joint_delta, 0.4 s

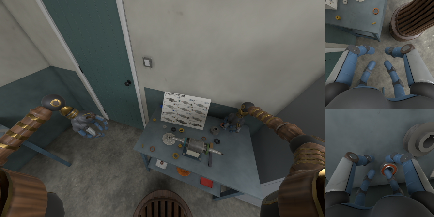R joints 64 70 -102 60 83 -69 -24, 690 -616 31, 1 9 -100, 93 37 5, 49, tips 0 -35 179, 35 0 179, 0 34 178, -35 0 179. L joints 92 68 -87 120 94 -92 64, 495 398 284, 0 -43 -91, -81 -53 25, 48, tips 0 33 179, 33 0 179, 0 -34 179, -33 0 179. Torso joints 469. Base. Head 0 46. Camera 116 -1 895, 69 0 -72, 0 -100 0

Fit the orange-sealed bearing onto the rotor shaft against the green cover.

R483514502509486489517523t500489500i511500500m500512501r489500500 L500500500500500500500499t500500500i499500500m500500500r500500500 B500500500 E499501
